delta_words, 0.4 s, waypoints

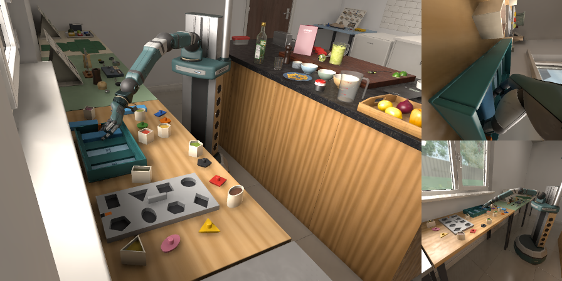R -418 613 1127, -66 70 -28, 38 -1 -92, 39, tips 15 10 124, 15 84 126, 6 43 72. Base. Camera 643, 3 48 88, 100 -5 0

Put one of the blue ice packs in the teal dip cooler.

R left 7 up 43 away 5 tipaway 0 open 1t500498500i501501500m500501502 B500500500
